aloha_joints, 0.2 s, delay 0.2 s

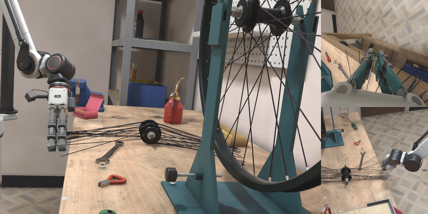R joints -10 20 151 -29 68 -27, 565 -24 -4, 44 -38 -81, -54 61 -58, 13. Torso joints 18. Camera 1302 -673 275, -52 84 -15, 84 54 10
[-0.166, 0.342, 2.631, -0.503, 1.190, -0.478, 0.11, 0.018]

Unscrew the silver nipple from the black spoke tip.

[0.057, 0.407, 2.388, 0.016, 1.536, -0.917, 0.11, 0.018]
